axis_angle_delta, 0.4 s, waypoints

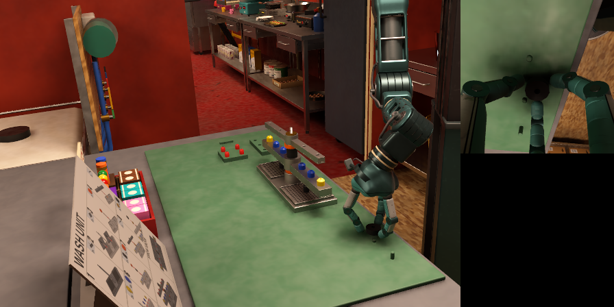R 125 408 910, 1 -1 -100, -99 -12 0, 41, tips 0 -28 152, 25 14 152, -25 14 152. Base. Camera 184 1394 1487, 24 -90 -37, -97 -22 -9

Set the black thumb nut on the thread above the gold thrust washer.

position: 0.0 0.1 -0.3; rotation: 1.00 -0.08 -0.06 0.1; gripper: 1.6; thumb: 0.0 0.9 0.0; index: -0.7 -0.3 0.0; middle: 0.7 -0.3 0.0
base: 0.0 0.0 0.0
